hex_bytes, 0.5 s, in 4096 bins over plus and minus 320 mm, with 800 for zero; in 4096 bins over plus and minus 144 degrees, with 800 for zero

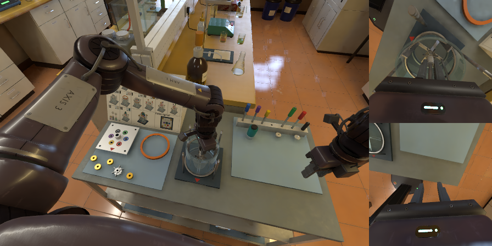R 376 480 199, 0 100 0, 100 0 7, 34. L 72 622 359, 0 100 0, -31 0 95, 16. Base. Camera 752, 0 78 63, 100 0 0

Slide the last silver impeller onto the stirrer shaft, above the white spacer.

800800800800800800AFC7FE7FD807800800800BE0800800800
